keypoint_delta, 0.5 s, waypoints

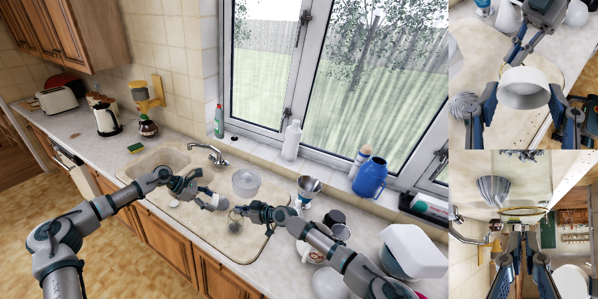R 56 699 556, -70 49 52, -60 0 -80, 5. L -45 626 538, 81 59 -1, -1 0 -100, 58. Base. Camera 831, 0 58 82, 100 0 0

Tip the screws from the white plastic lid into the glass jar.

R500500500508501509495501491 L500500500501500509500500491 B500500500
